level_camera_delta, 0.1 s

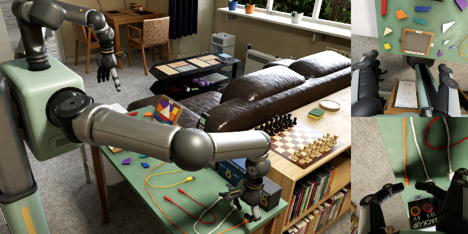R 239 804 752, -7 99 11, -49 -12 86, 21, tips 0 -20 129, 23 98 133, 0 19 131, -23 98 133. L -308 557 1327, 0 100 0, 63 0 -78, 126, tips 0 76 145, 23 -74 147, 0 -74 147, -23 -74 147. Base. Camera 857, 0 49 87, 100 0 0

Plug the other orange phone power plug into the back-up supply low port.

R501514498500500500501t500500500i500504496m500500500r500504496 L500500500 B500500500
